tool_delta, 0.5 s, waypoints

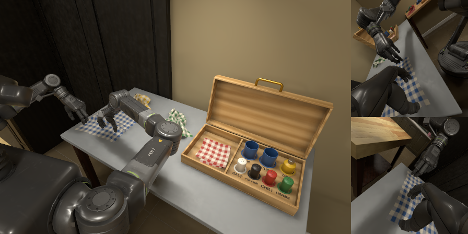R -342 654 756, 0 100 0, -88 0 48, 64, tips 15 7 125, 23 85 125, 7 86 126, -10 41 66, -21 39 60. L -522 655 822, 0 100 0, -93 0 37, 64, tips 15 -7 125, 23 -87 126, 7 -86 126, -10 -40 66, -22 -39 60. Base. Camera 724, -1 62 79, 100 1 0

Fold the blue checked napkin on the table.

R507500523500500504479t501512499i500487499m500486499l500500499 L498502523500501497477t500488500i500513500m500512500r500500499l500500500 B500500500
